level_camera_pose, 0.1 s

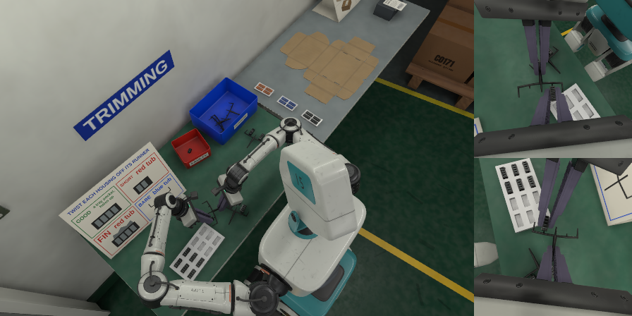R -121 1287 453, -31 94 -16, -45 0 90, 5. L -172 1276 399, 48 88 4, 45 -21 -87, 13. Base. Camera 2141, -4 88 47, 100 4 0
R470822363469594484455500590005 L457819350548588504545479413013 B500500500

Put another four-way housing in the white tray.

R470822363469594484455500590000 L457819350552585494544467416000
